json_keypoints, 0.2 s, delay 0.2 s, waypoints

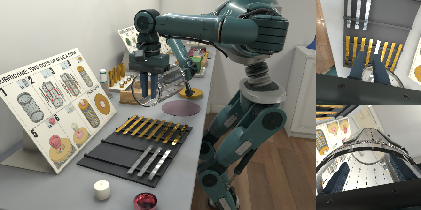R 369 266 157, 50 87 0, -83 48 30, 82. L 404 445 183, 0 0 -100, 92 -40 0, 19. Base. Camera 332 1168 459, 6 -92 -40, -100 -6 0
{"right": {"points": [309.2, 161.9, 157.6, 411.0, 241.8, 141.9, 326.5, 290.3, 172.1]}, "left": {"points": [404.2, 445.1, 303.0, 421.3, 437.4, 182.9, 386.0, 452.7, 183.1]}, "base": [0.0, 0.0, 0.000]}

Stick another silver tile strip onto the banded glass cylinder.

{"right": {"points": [309.6, 162.0, 159.0, 425.3, 234.0, 152.9, 313.0, 298.2, 166.1]}, "left": {"points": [411.1, 494.7, 223.0, 427.8, 487.3, 102.8, 393.0, 503.9, 103.2]}, "base": [0.0, 0.2, 0.001]}
